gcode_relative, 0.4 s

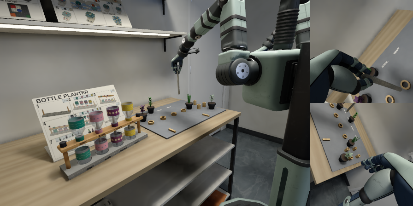R 388 -235 1133, 1 0 -100, 64 76 1, 81, tips 13 -10 103, 18 89 104, 3 90 105, -11 90 102. L 508 261 1117, 2 1 -100, -93 -37 -2, 4, tips 12 -30 104, 19 -48 106, 5 -46 106, -9 -34 56. Base. Camera -463 679 1218, 93 -24 -28, -27 -96 -5

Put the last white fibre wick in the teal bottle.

T1 G91 G1 X0.4 Y-1.3 Z-0.4
T2 G91 G1 X-27.4 Y56.1 Z15.8 A0.5 B-0.5 C6.6 S0.0
